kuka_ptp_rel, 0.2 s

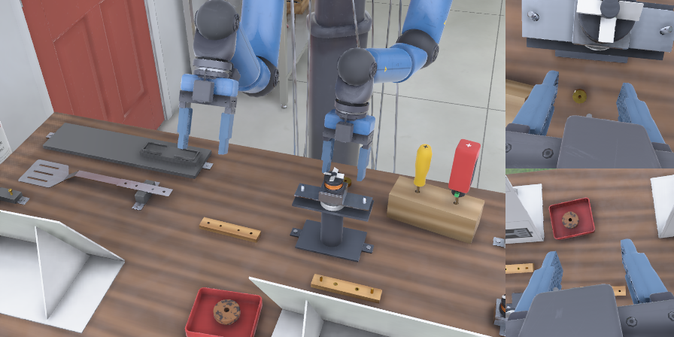R joints 25 22 123 0 -111 -2, 540 -428 321, 51 -24 -82, -39 -92 3, 66. L joints -45 19 97 -5 -98 10, 465 -138 149, 28 -15 -95, -55 -84 -3, 66. Torso joints 804. Base. Camera 1454 -437 1009, -77 8 -64, 15 99 -5

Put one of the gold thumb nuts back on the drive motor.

L: PTP_REL {A1 0.64, A2 -1.48, A3 -2.54, A4 1.71, A5 -2.22, A6 -3.76}
L: GRIP(45.8)
